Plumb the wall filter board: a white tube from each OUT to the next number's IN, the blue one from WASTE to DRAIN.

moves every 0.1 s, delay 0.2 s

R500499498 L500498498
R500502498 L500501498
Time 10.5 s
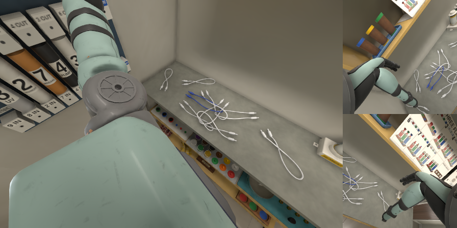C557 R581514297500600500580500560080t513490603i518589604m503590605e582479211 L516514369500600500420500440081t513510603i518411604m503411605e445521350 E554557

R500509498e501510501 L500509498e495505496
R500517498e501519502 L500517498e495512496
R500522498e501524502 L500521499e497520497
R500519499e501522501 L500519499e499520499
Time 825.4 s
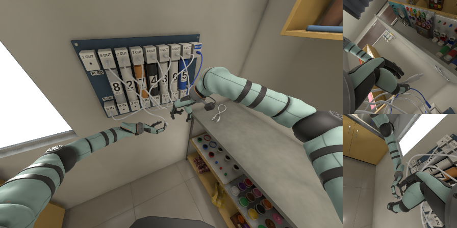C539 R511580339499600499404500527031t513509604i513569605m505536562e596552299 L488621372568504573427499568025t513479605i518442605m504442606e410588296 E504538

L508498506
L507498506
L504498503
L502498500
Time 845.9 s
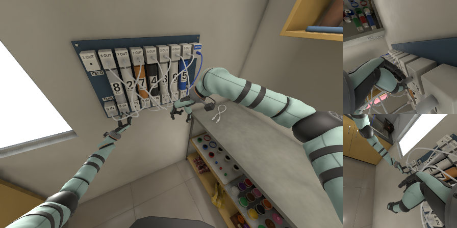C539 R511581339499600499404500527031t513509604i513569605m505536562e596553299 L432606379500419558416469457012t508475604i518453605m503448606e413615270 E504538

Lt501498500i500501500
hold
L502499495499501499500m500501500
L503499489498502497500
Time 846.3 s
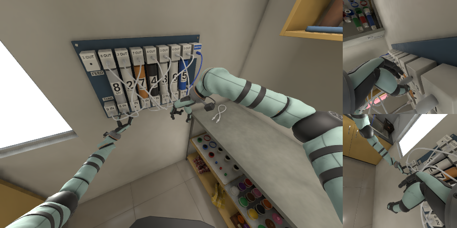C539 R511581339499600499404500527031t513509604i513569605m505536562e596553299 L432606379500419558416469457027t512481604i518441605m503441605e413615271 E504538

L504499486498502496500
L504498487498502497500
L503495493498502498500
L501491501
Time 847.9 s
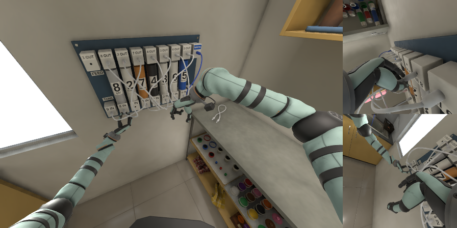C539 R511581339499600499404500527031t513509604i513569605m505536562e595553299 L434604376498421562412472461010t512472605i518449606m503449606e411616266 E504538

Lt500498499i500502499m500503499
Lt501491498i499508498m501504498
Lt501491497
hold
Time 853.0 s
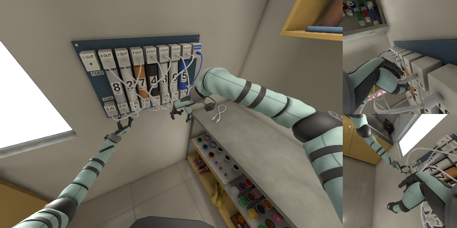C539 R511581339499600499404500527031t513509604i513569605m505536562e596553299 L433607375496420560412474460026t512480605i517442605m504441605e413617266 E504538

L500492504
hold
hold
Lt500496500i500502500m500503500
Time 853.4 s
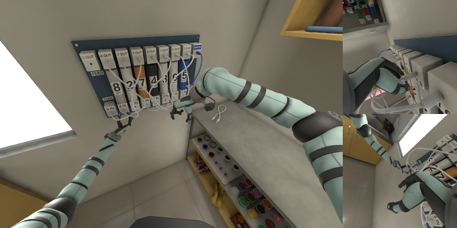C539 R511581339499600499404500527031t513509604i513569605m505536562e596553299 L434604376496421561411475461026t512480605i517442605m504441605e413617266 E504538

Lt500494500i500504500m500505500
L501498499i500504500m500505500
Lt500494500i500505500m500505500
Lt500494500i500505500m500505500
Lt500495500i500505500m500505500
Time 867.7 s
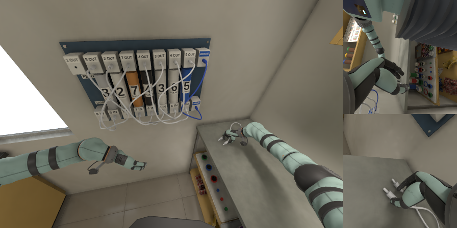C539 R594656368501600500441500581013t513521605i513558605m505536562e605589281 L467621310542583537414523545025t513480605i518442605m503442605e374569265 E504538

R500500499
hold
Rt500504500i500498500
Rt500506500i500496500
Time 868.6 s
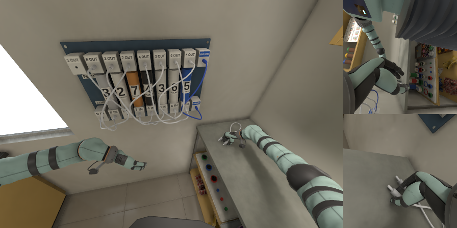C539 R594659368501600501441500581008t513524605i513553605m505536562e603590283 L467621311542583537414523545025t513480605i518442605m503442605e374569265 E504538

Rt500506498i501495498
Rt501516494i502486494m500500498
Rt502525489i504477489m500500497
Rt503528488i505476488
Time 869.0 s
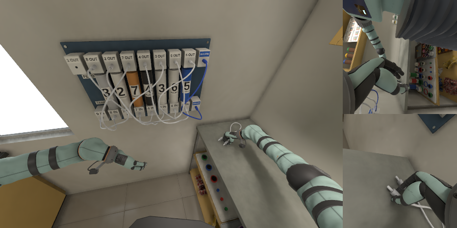C539 R594659368501600501441500581004t513527605i513550606m505536562e603590283 L467621311542583537414523545025t513480605i518442605m503442605e375569265 E504538

Ri505476488m500500497
Rm500500497
hold
Rm500500497
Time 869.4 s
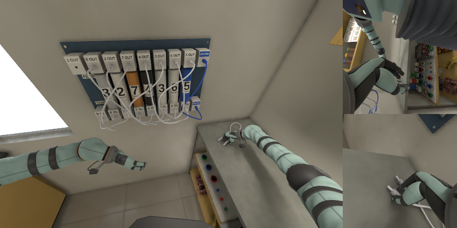C539 R594659368501600501441500581002t513528604i513549605m505537559e602590283 L467621311542583537414523545025t513480605i518442605m503442605e374569265 E504538

R500499499
R500494499
R500487499m500500498
R500476499
R499467498
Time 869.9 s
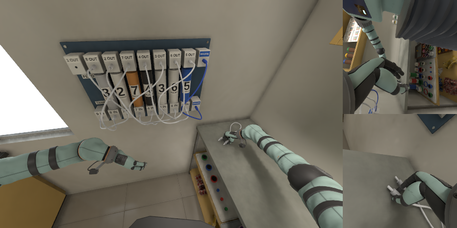C539 R594658368501600501441500581002t513528604i513549605m506537556e603590282 L467621310542583537414523545025t513480605i518442605m503442605e374569265 E504538

R500461498m500501498
R500459498
R500458499e515478498
R500458500e512477500
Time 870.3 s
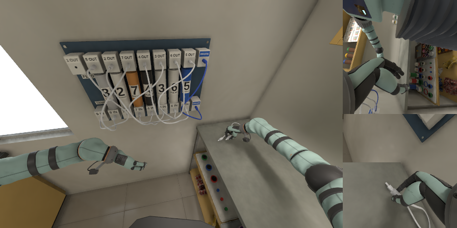C539 R594644368501600501441500581002t513528604i513549605m506537553e610585280 L467621310542583537414523545025t513480605i518442605m503442605e374569265 E504538

R500458499
R500461499
R500476499
hold
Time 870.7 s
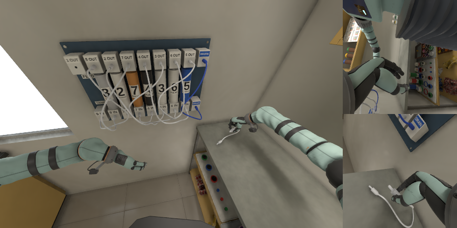C539 R594626368501600501441500581002t513528604i513549605m506538553e617575278 L467621310542583537414523545025t513480605i518442605m503442605e374569265 E504538

R499498499
hold
hold
B498499497
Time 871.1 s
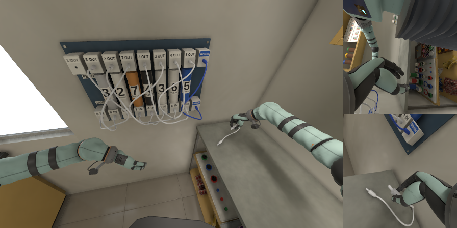C539 R594622368501600501441500581002t513528604i513549605m506538553e618572278 L467621310542583537414523545025t513480605i518442605m503442605e374569265 E504538

B491497487
B481495472
B471492458
B462490446
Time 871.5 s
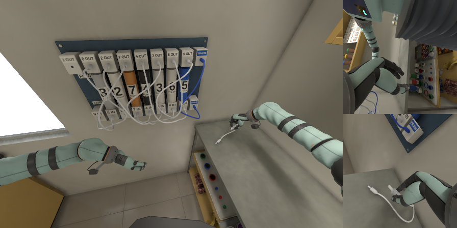C540 R594623367501600500441501581002t513528604i513549605m506538553e619572275 L468621309542583537414523545025t513480605i518442605m503442605e375568262 E504538

B455488437
B452488432
B451488431
B453488433
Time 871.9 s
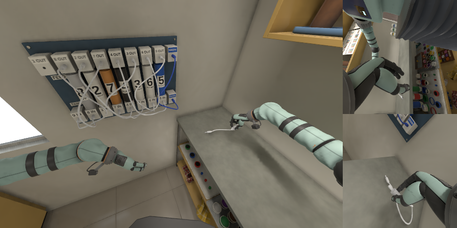C539 R594622367501600501441500581002t513528604i513549605m506538553e616572283 L467621309542583537414523546025t513480605i518442605m503442605e372568263 E504538

B458489439
B465491448
B473493461
B482495475
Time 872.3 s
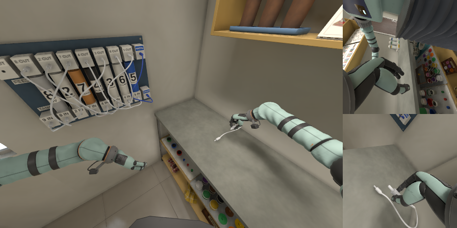C539 R593622369501600501441500581002t513528604i513549605m506538553e615573284 L467621311542583537414523545025t513480605i518442605m503442605e372569265 E504538

B492498489
hold
hold
hold
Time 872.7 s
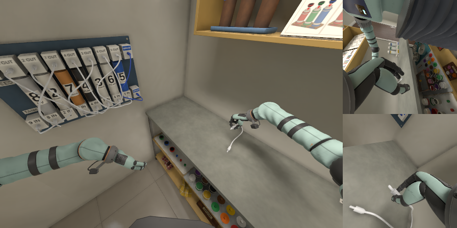C539 R593622369501600501441500581002t513528604i513549605m506538553e617573281 L467621311542583538414523545025t513480605i518442605m503442605e374569267 E504538

Rt505526488
hold
hold
R500498498
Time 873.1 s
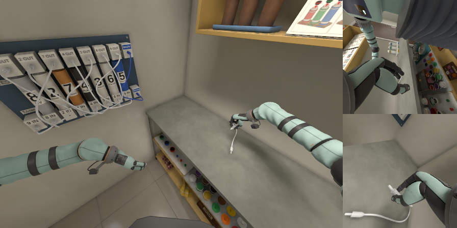C540 R594622368501600500441500581002t513528604i513549605m506538553e618572278 L467621310542583537414523545025t513480605i518442605m503442605e374569264 E504538

hold
hold
Rt501526489
hold
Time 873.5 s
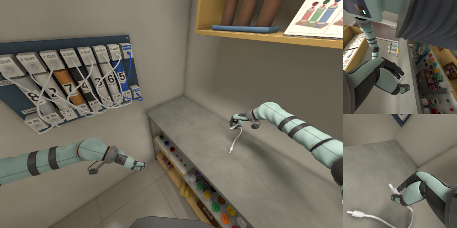C539 R594622368501600501441500581002t515528604i513549605m506538553e618572278 L467621311542583537414523545025t513480605i518442605m503442605e374569265 E504538

hold
R483483494500501500500
R466469491500503500500
R460464490500504500500
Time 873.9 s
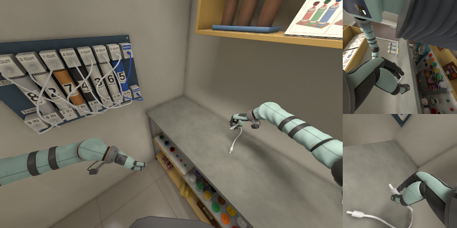C539 R593621368501600500441500581002t515528605i513549605m506538553e618572278 L467621310542583537414523545025t513480605i518442605m503442605e374569265 E504538

R459464489500503500500
R459464489500503500500
R460465490500503501500t501526488
R461464490500503501500
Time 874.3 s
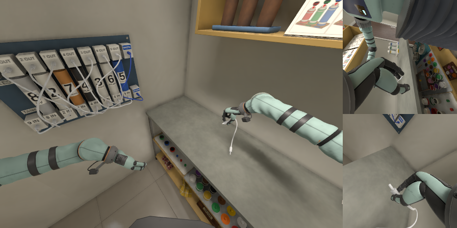C539 R575606364502600501445500584002t515528605i513549605m506538553e620565278 L467621310542583537414523545025t513480605i518442605m503442605e374569265 E504538

R461464490499503500500
R461465490499503500500
R461465489500503501500
R464466490500503501500
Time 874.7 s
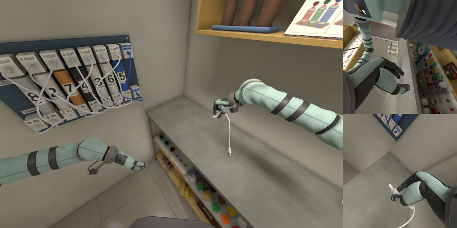C539 R558591360502600500450500586002t514529605i513549605m506538553e617557283 L467621310542583537414523545025t513480605i518442605m503442605e374569265 E504538

R469469492500503500500
R476470493500502500500
R482468494
R488466496t500525488i505475487
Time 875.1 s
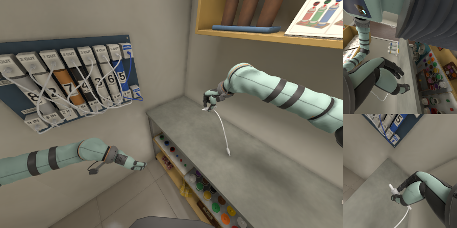C539 R543577356501600500454500589002t514529605i513549605m506538553e611548289 L467621310542583537414523545025t513480605i518442605m503442605e375569265 E504538

R493464497500501500500
R496465497
R499466498
R501467499
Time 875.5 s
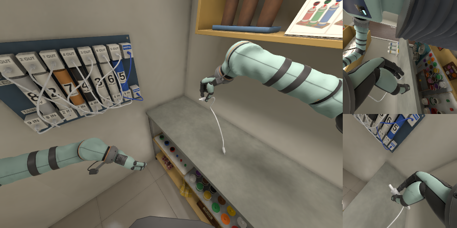C539 R537562355501600500455500589002t513528604i513549605m506538553e606539292 L467621310542583537414523545025t513480605i518442605m503442605e374569265 E504538

R501468499
R501469499
R501471499
R500481498t506525489
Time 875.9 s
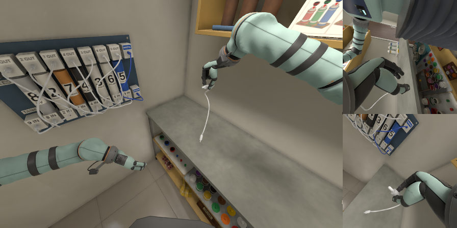C539 R537548355501600500455500589002t510529604i514549605m506538553e603531292 L467621310542583537414523545025t513480605i518442605m503442605e375569265 E504538

hold
hold
hold
hold
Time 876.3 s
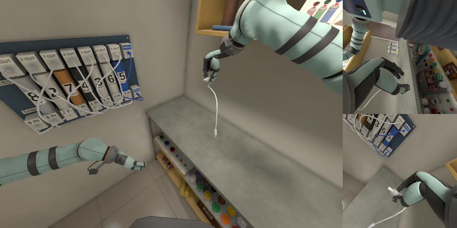C539 R537542354501600500455500589002t510529604i514549605m506538553e601527292 L467621310542583537414523545025t513480605i518442605m503442605e375569265 E504538

hold
Rt507525489
hold
hold
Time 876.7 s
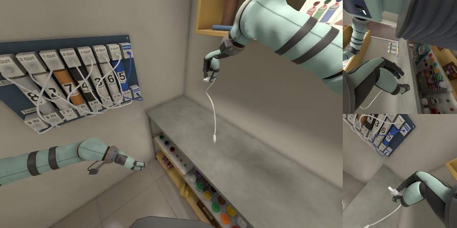C539 R537542354501600500455500589002t510529604i514549605m506538553e601527292 L467621310542583537414523545025t513480605i518442605m503442605e374569265 E504538

hold
hold
hold
hold
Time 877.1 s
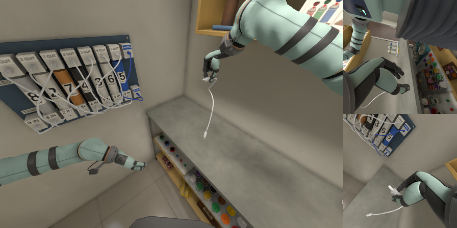C539 R537542355501600500455500589002t512528604i514549605m506538553e601527292 L467621310542583537414523545025t513480605i518442605m503442605e375569265 E504538

hold
hold
hold
hold
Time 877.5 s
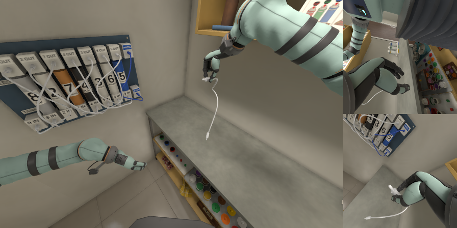C539 R537542354501600500455500589002t513528604i514549605m506538553e601527292 L467621310542583537414523545025t513480605i518442605m503442605e375569265 E504538

hold
hold
hold
hold
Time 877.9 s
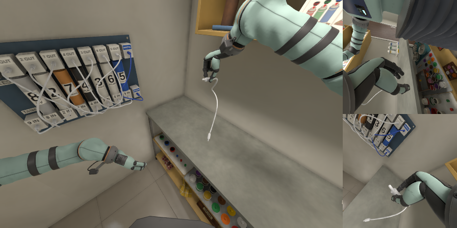C539 R537542355501600500455500589002t513528604i514549605m506538553e601527292 L467621310542583537414523545025t513480605i518442605m503442605e375569265 E504538

hold
hold
hold
hold
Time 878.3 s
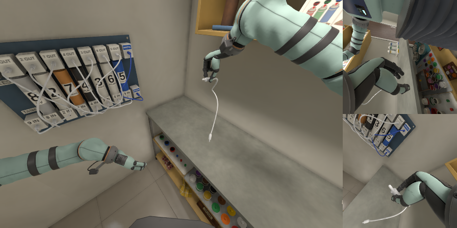C539 R537542354501600500455500589002t513528604i514549605m506538553e601527292 L467621310542583537414523545025t513480605i518442605m503442605e375569265 E504538

hold
hold
hold
hold
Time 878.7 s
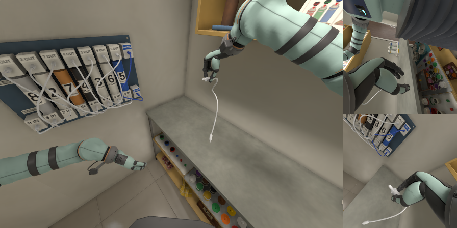C539 R537542354501600500455500589002t513528604i514549605m506538553e601527292 L467621310542583537414523545025t513480605i518442605m503442605e375569265 E504538

hold
hold
hold
hold
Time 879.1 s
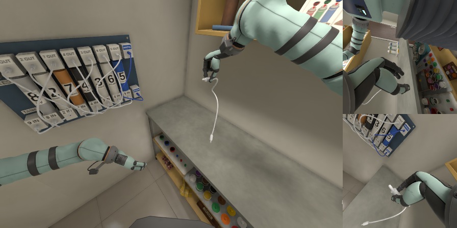C539 R537542354501600500455500589002t513528604i514549605m506538553e601527292 L467621310542583537414523545025t513480605i518442605m503442605e375569265 E504538

hold
hold
hold
hold
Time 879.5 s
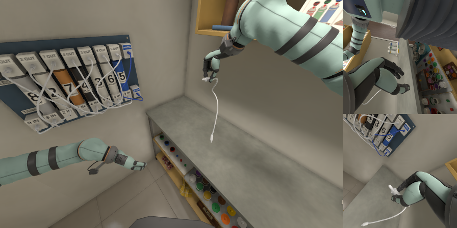C539 R537542354501600500455500589002t513528604i514549605m506538553e601527292 L467621310542583537414523545025t513480605i518442605m503442605e375569265 E504538

hold
L522496508
L543493518500499501500
R502499500 L550492522500498502500
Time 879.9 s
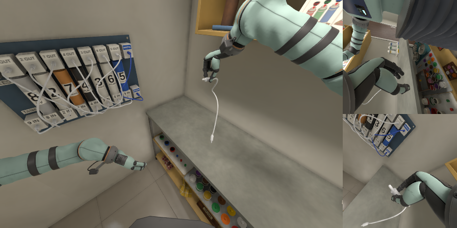C539 R537542355501600500455500589002t513528604i514549605m506538553e601527292 L469621311542583537414523545025t513480605i518442605m503442605e375569265 E504538

L550492522500499502500
L550492521500499502500
L549491521501498502500
L549491521
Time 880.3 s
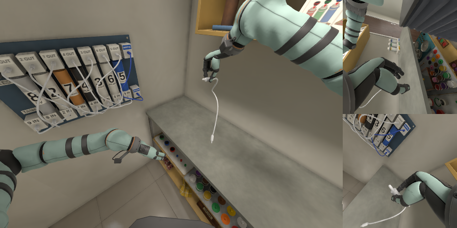C539 R537542355501600500455501589002t513528604i514549605m506538553e601527292 L490619321539584537413521544025t513480605i518442605m503442605e387574283 E504538

L549492520500499501500
L549492521500498501500
L549492522501498501500
L549492521501498502500
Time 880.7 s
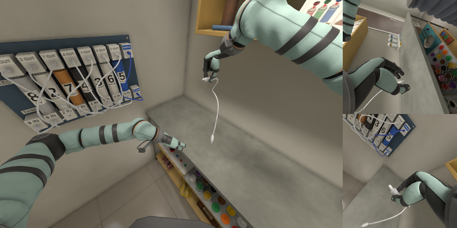C539 R537542354501600500455500589002t513528604i514549605m506538553e601527292 L512616331537585538412519543025t513480605i518442605m503442605e405576299 E504538

L549492521
L549492521501499501500
L549492521501498501500
L548493522500498501500
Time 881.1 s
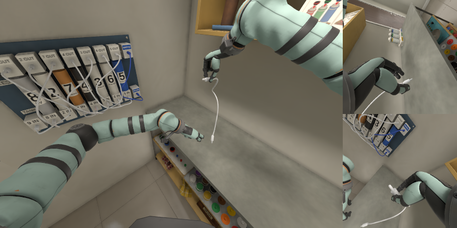C539 R537542354501600500455500589002t513528604i514549605m506538553e601527292 L533613341534586538410517541025t513480605i518442605m503442605e427575309 E504538

L546497522500498501500
L533509518
L518520514
L509523511
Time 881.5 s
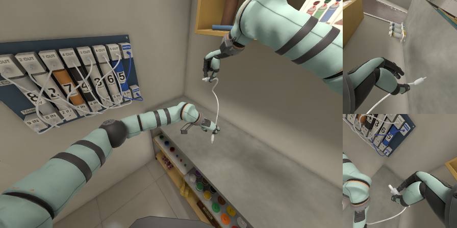C539 R537542354501600500455500589002t513528604i514549605m506538553e601527292 L554612351531587538409515539025t513480605i518442605m503442605e453572311 E504538

L506520509
L503514506
L501508502501500500500
L500503500
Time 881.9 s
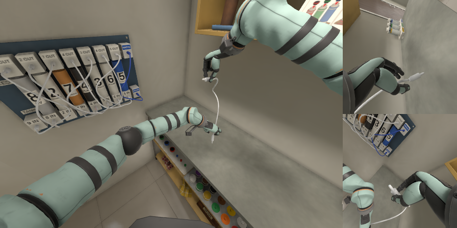C539 R537542354501600500455500589002t513528604i514549605m506538553e601527292 L558622356531587539409515539025t513480605i518442605m503442605e466576307 E504538

hold
L499498499
hold
hold
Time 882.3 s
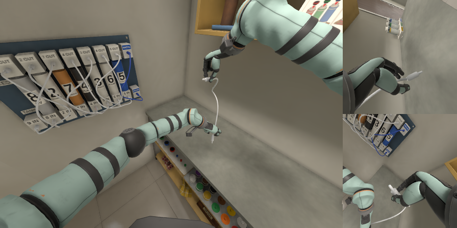C539 R537542354501600500455500589002t513528604i514549605m506538553e601527292 L559624357531586539409515539025t513480605i518442605m503442605e469577305 E504538

hold
hold
L497498498
hold
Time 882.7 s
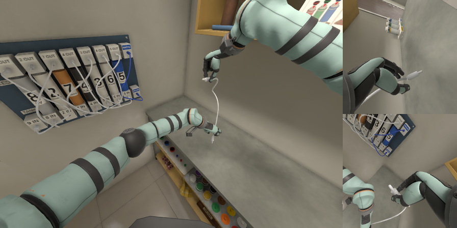C539 R537542354501600500455500589002t513528604i514549605m506538553e601527292 L559624357531586540409515539025t513480605i518442605m503442605e469576305 E504538

hold
hold
L502501497499500499500
L506504496498500498500
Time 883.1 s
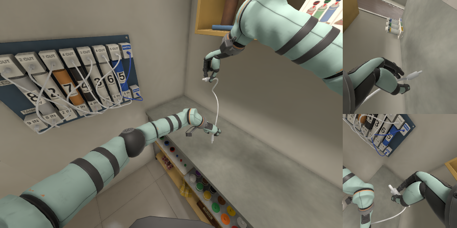C539 R537542354501600500455500589002t513528604i514549605m506538553e601527292 L559624357531586540409515539025t513480605i518442605m503442605e469577306 E504538

L506507498
L503508501
L501504501
hold
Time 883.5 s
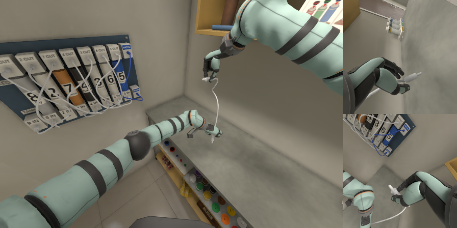C539 R537542354501600500455500589002t513528604i514549605m506538553e601527292 L561627357533587538410517539025t513480605i518442605m503442605e473577303 E504538

hold
Lt500496500i500503500m500502500
Lt500494500i500505500m500505500
Lt500494500
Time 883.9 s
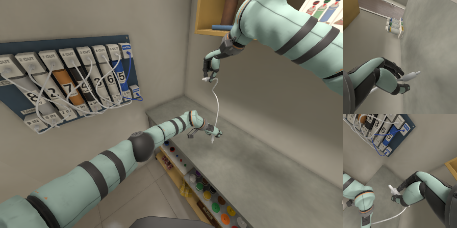C539 R537542354501600500455500589002t513528604i514549605m506538553e601527292 L562628357533587538409517539025t513480605i518442605m503442605e477577302 E504538

Lt500494500i500505500m500505500
L498498497t500495500i500505500m500505500
Lt500495500i500505500m500505500
Lt500494500i500505500m500505500
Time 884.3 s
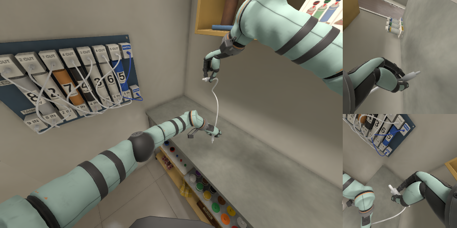C539 R537542354501600500455500589002t513528604i514549605m506538553e601527292 L562628357533587538409517539013t513473605i518448605m503447605e477577302 E504538

Lt500500499i500500499m500505500
Lt500500499m500505500
Lm500505500
Lt501494499i499504500m500500499
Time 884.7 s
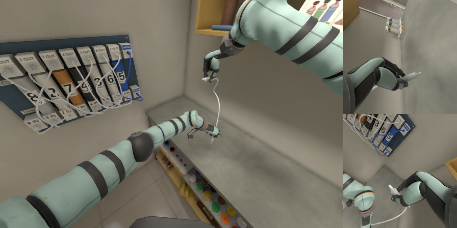C539 R537542354501600500455500589002t513528604i514549605m506538553e601527292 L562628357533587538409517539007t512471605i518449606m503454605e476577302 E504538

Lt501489498i499507499m500500499
Lt501490497
Li500508498
Li500508497m500501499
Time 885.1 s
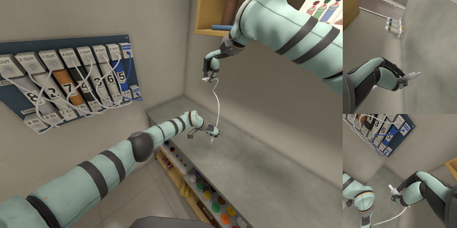C539 R537542354501600500455500589002t513528604i514549605m506538553e601527292 L562628357533587538409517539003t512468605i518450606m503456604e476577302 E504538

Lt501493498
Lt501494498i500504498m500502499
Lt500504502i500500501m500500501
Lt500501502i500501501m500502501
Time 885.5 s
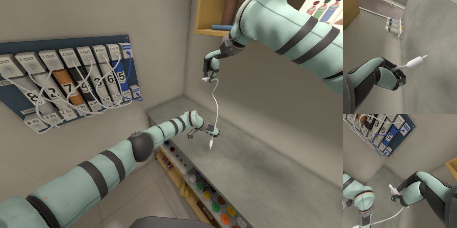C539 R537542354501600500455500589002t514528604i514549605m506538553e601527292 L562628357533587538409517539000t513463602i518455604m503456604e476577302 E504538

Li500503501m500502501
Lt500500501m500499500
Lt501493497i499506498m501502499
hold
